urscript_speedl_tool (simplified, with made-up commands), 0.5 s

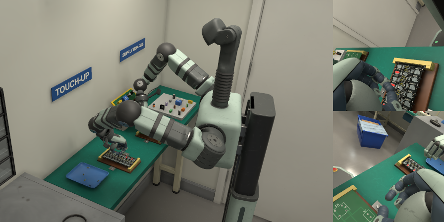R -5 969 1555, 40 91 -8, -23 1 -97, 4, tips 15 27 90, 15 52 91, 5 37 62, -8 34 56. L -129 987 1313, 1 100 -1, -82 0 -57, 0, tips 15 -33 90, 16 -45 92, 6 -36 57, -8 -35 51. Base. Camera 1049, 4 49 87, 100 -8 0

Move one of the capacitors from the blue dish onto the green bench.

right: speedl(in_tool([0.000, 0.000, 0.000, 0.00, 0.00, 0.00]), a=5)
right: rq_move(242)
right: set_thumb([0.000, 0.000, 0.000])
right: set_index([0.000, 0.000, 0.000])
right: set_middle([0.000, 0.000, 0.000])
right: set_ring([0.000, 0.000, 0.000])
left: speedl(in_tool([-0.024, -0.132, 0.014, 0.01, 0.00, -0.66]), a=5)
left: rq_move(255)
left: set_thumb([0.000, 0.000, 0.000])
left: set_index([0.000, 0.000, 0.000])
left: set_middle([0.000, 0.000, 0.000])
left: set_ring([0.000, 0.000, 0.000])
set_base([0.000, 0.000, 0.000])
